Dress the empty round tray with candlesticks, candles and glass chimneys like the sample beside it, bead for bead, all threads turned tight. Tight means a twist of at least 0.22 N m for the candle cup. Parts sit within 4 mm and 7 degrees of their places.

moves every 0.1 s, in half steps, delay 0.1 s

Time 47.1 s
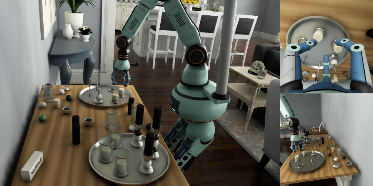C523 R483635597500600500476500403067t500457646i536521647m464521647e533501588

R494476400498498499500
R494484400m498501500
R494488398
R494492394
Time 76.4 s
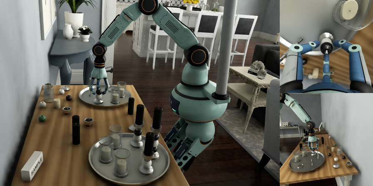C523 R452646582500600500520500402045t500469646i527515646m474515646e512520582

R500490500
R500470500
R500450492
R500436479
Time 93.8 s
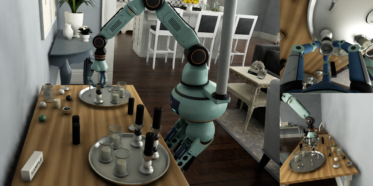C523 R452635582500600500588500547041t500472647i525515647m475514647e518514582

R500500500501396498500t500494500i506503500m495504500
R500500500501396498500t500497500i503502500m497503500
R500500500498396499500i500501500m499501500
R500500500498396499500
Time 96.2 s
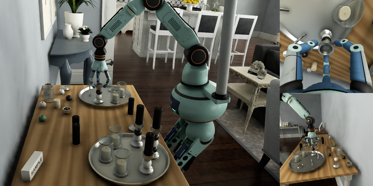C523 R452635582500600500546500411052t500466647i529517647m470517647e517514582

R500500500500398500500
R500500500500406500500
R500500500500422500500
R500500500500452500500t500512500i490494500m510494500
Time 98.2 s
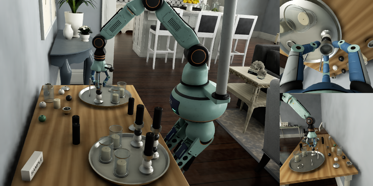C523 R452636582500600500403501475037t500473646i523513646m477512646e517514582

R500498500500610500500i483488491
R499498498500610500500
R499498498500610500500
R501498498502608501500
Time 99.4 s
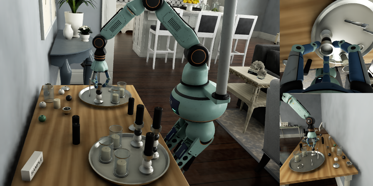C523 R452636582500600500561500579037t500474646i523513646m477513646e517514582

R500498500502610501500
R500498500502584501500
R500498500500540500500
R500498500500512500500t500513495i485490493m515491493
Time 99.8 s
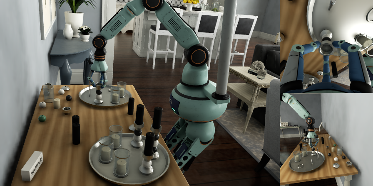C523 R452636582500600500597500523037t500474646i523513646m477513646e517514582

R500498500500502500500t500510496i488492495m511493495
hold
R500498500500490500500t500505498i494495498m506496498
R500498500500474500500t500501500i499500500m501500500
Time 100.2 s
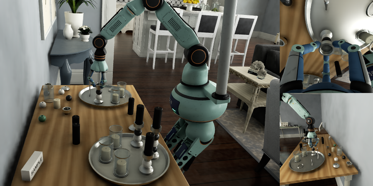C523 R452636582500600500598500522037t500474646i524513646m477513646e517514582

R500500500500450500500t500498500i502501500m499501500
R500500500500422500500t500496500i504501500m497502500
R500500500500402500500t500494500i505502500m496503500
R500500500500396500500t500495500i505502500m495504500
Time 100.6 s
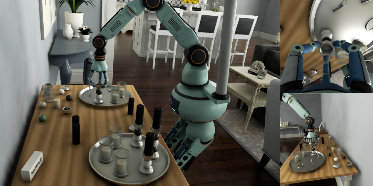C523 R452636582500600500578500562043t500470646i526515646m474514646e517514582

R500500500499396498500i502502500m497502500
R500500500499396498500i501501500
R500500500500396500500
R500500500500396500500
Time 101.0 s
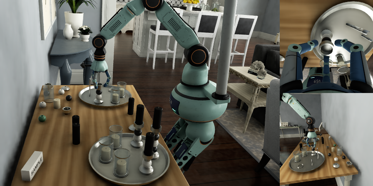C523 R452636582500600500510500599051t500466646i529517647m471517646e517514582

R500500500500398500500
R500500500498396499500
R500500500498394499500
R500500500500396500500
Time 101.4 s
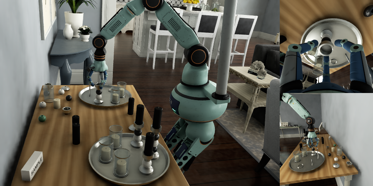C523 R452636582500600500437500578051t500466646i529517647m471517646e517514582

R500500500500396500500
R500500500500398500500
R500500500500396500500
R500500500501396498500
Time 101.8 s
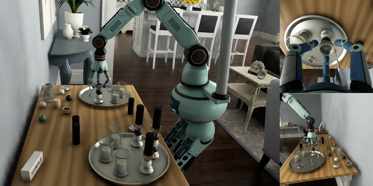C523 R452636582500600500401500511051t500466646i529517647m471517646e517514582

R500500500501398498500
R500500500498396499500
R500500500498398499500
R500500500500398500500
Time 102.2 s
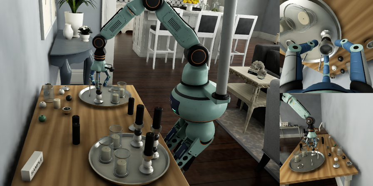C523 R452636582500600500422500438051t500466646i529517647m471517646e517514582

R500500500500396500500
R500500500500396500500
R500500500500394500500
R500500500500396500500
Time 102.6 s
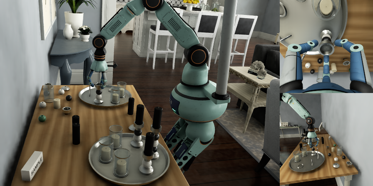C523 R452636582500600500489500401051t500466646i529517647m471517646e517514582

R500500500500396500500
R500500500500398500500
R500500500500396500500
R500500500500398500500
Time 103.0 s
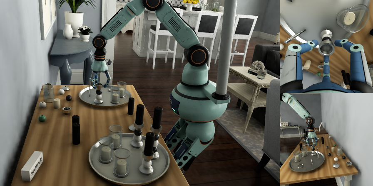C523 R452636582500600500563500422051t500466646i529517647m471517646e517514582

R500500500500408500500
R500500500500422500500
R500500500500452500500t500511500i490494500m510494500
R500500500500488500500
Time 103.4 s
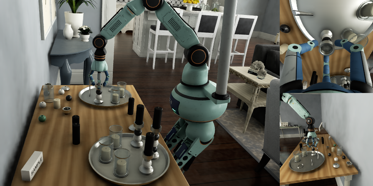C523 R452636582500600500597500474051t500467646i529517647m471517646e517514582

R500500500500532500500t500512500i490494500m510494500
R501500498500576500500t500501499i496498498m503499498
R501502498500602500500t500507496i488494494m510494494
R500502500500610500500t500514493i480490489m517489490
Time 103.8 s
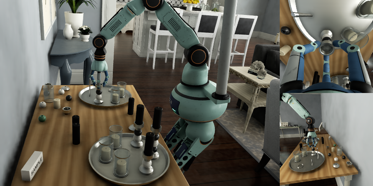C523 R452635582500600500582500442039t500472647i525513648m476514647e517514582

R500500500500608500500t500516493i479490490m518489491
R500498500500610500500i480490490
R500498500500610500500i481490491
R501498498500610500500
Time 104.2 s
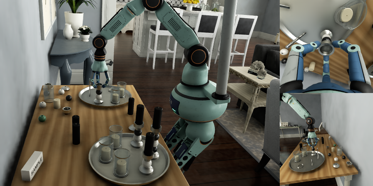C523 R452636582500600500513500401037t500473646i523513646m477513646e517514582

R501498498500608500500
R501498498500610500500
R500498500500610500500
R500498500500608500500
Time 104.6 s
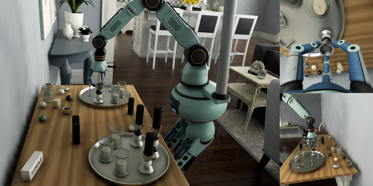C523 R452636582500600500436500423037t500473646i523513646m477513646e517514582

R501498498502610501500
R501498498502610501500
R501498498500610500500
R498498499499610502500
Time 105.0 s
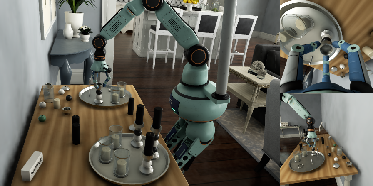C523 R452636582500600500400500495037t500473646i523513646m476513646e517514582

R498498499499610502500
R501498498500610500500
R500500500500610500500
R498500499502608501500i483488491
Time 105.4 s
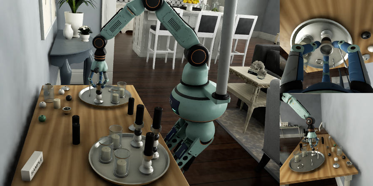C523 R452636582500600500429500570037t500474646i523514646m476513646e517514582

R500498500502610501500
R500498500500608500500
R498500499500610500500
R500498500500610500500
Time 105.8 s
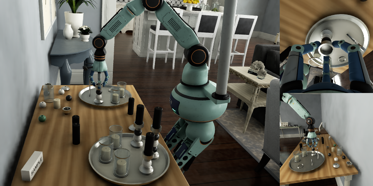C523 R452636582501600500503500600037t500474646i523513646m477513646e517515582

R501498498501610502500
R500500500502610501500
R500498500500612500500
R500498500500610500500
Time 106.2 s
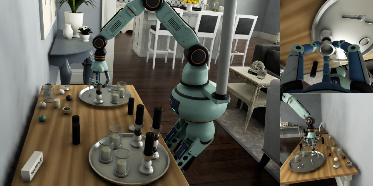C523 R452636582500600500576500565037t500474646i524513646m477513646e517514582

R500500500502584501500
R500498500502542501500
Rt500512495i485491493m515491493
Rt500509496i487493494m511493495
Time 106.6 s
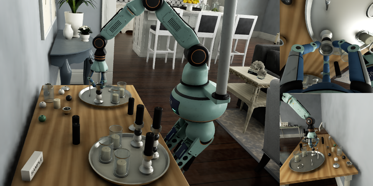C523 R452636582500600500598500521037t500474646i524513646m477513646e517514582

hold
Rt500511496i485491494m514492494
Rt500513495i483490492m516491493
Rt500515494i481489491m518490491
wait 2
R500496500500484500500t500507497i490494496m509495496
R500496500500464500500t500499500i499500500m500500501
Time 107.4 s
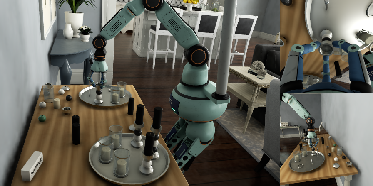C523 R452636582500600500597500523037t500474646i523513646m477513646e517514582

R500498500498434499500t500498500i502501500m498501500
R500498500498410499500t500496500i504501500m497502500
R500500500500398500500t500496500i504501500m497503500
R500500500500398500500
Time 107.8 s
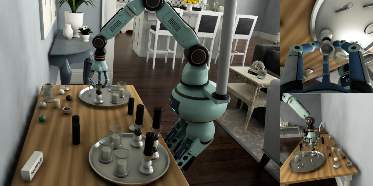C523 R452636582500600500571500570044t500470646i526515646m474514646e517514582

R500500500500398500500i502501500m498502500
R500500500500396500500t500498500i502501500
R500500500500396500500i501501500
R500500500500396500500t500498501i501501500
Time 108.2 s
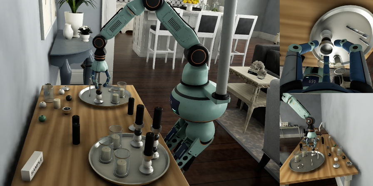C523 R452636582500600500501500600049t500467646i529516647m472516646e517514582

R500500500501396498500m499500500
R500500500499396498500
R500500500498396499500
R500500500500396500500
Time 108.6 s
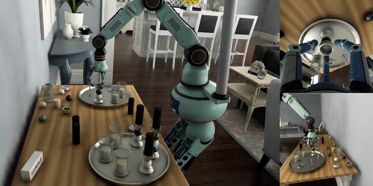C523 R452636582500600500430500572051t500466647i529517647m471516646e517514582

R500500500500396500500
R501500498500396500500
R500500500500398500500
R500500500501398498500
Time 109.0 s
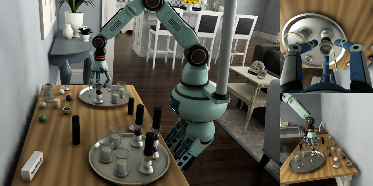C523 R452636582500600500400500501051t500466647i529517647m471516646e517514582

R500500500501398498500
R500500500498396499500
R500500500498396499500
R500500500500398500500
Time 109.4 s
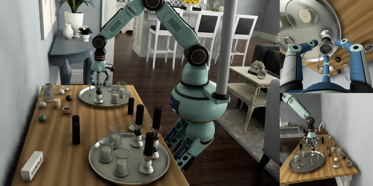C523 R452636582500600500429500430051t500466647i529517647m471516646e517514582

R500500500500398500500
R500500500500396500500
R500500500500396500500
R500500500500396500500
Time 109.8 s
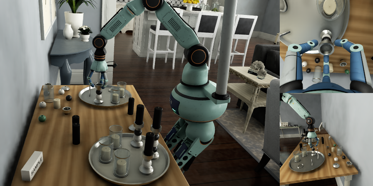C523 R452636582500600500498500400051t500466647i529517647m471516646e517514582

R500500500500396500500
R500500500500396500500
R500500500500396500500
R500500500500398500500
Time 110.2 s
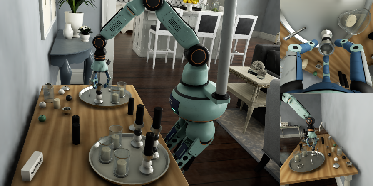C523 R452636582500600500570500428051t500466647i529517647m471516646e517514582

R500500500500416500500
R500500500500438500500t500507500i495497500m505498500
Rt500513500i489494500m510495500
R500500500500508500500t500513500m510495500
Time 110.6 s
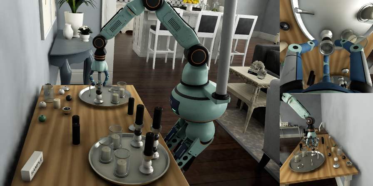C523 R452636582499600500597501476047t500469647i528516647m473516646e517514582

R500500500500552500500t500503500i497498500m508495500
R500502500500586500500t500506497i492496496m506496497
R500502500500598500500t500512494i484491492m514491493
R500502500500604500500t500518491i477488488m519488489
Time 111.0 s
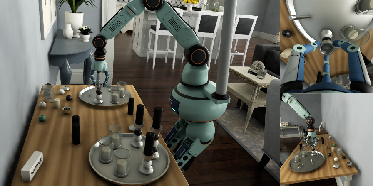C523 R452636582499600500578500437039t500473647i525514647m477514647e517514582

R500500500500604500500i478489489
R501500498500602500500t500517493
R501500498500602500500i480488490
R501498498500602500500m518490491
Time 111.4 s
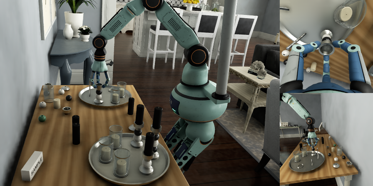C523 R452636582500600500510500401037t500474646i524513646m477513646e517514582

R501498498500600500500
R501500498500604500500
R501500498500604500500
R501498498500604500500
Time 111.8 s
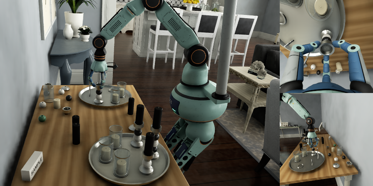C523 R452636582500600500438500421037t500474647i524513646m477513646e517514582

R499500498500602500500
R499500498500602500500
R499498498500602500500
R499500498500602500500
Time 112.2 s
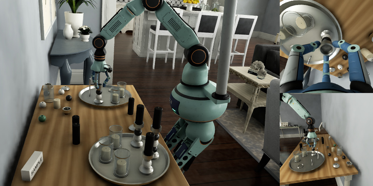C523 R452636582500600500401500488037t500474647i523513646m477513646e517515582

R499500498502602501500
R499498498501598502500
R498498499499586502500
R498500499500570500500
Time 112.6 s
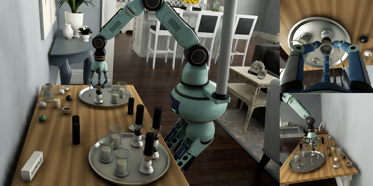C523 R452636582500600500419500558037t500474647i523513646m477514646e517514582

R498500499500562500500
R498498499499562502500
R498498499499562502500
R498498499500560500500
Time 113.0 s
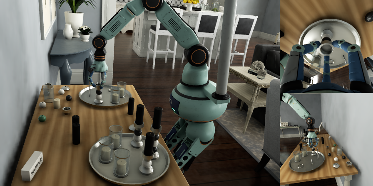C523 R452636582500600500455500589037t500474647i524513646m477514646e517514582

R498498499502560501500m517487490
R498500499502558501500
R500498500500544500500i478495491m516483490
R500498500500530500500i476497491m516482490
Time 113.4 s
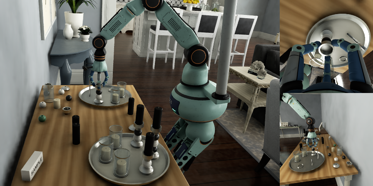C523 R452636582500600500496500600037t500475646i526508646m479517646e517514582

R500498500500522500500i475499491m515481491
R500498500500522500500
R499500502500522500500i475498490m514480490
R500500500500522500500
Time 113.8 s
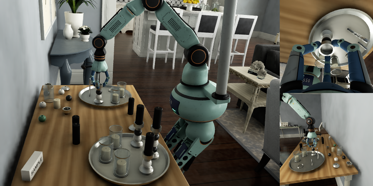C523 R452636582500600500513500599037t500475646i525510646m479517646e517514582

R500498500500522500500
R500500500500522500500
R500500500500496500500i476497490m514480490
hold
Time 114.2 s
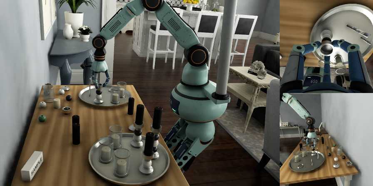C523 R452636582500600500525500597036t500475646i524511646m478516646e517515582

hold
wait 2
Rt500512495i484495494m512486493
R502496501t500504498i494499498m504495498
R502480499500500500500t500499500i501500500m499501500
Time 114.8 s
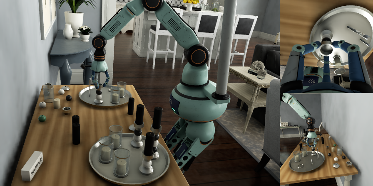C523 R452636582500600500520500598037t500474646i523513646m476514646e517514582

R502458494500496500500i500501500
R509440478502488501500t500498500i502501500m498502500
R517436457502482501500t500492500i506503500m494504500
R527454431500478500500t500482500i514508500m486508500
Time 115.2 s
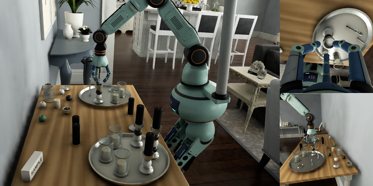C523 R454625577500600500511500599043t500471646i526515646m474516646e523508580

R534476412498476499500
R540494405501476498500i510506500m491505500
R546504405500476500500
R552512409498476499500
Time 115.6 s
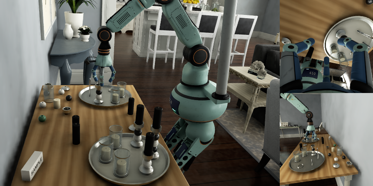C523 R463622556500600501493499600072t500456646i538522646m462523646e529504572

R559516413498476499500
R563522419498476499500
R567526422498476499500
R571530427500476500500
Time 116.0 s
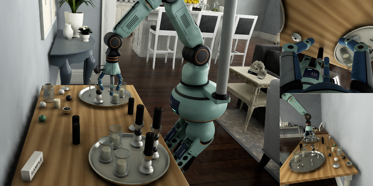C523 R477627538500600500475500597073t500455646i539522646m462523646e534503565

R574532432501476498500
R577536437499478498500
R575542443498478499500
R575552449498476499500
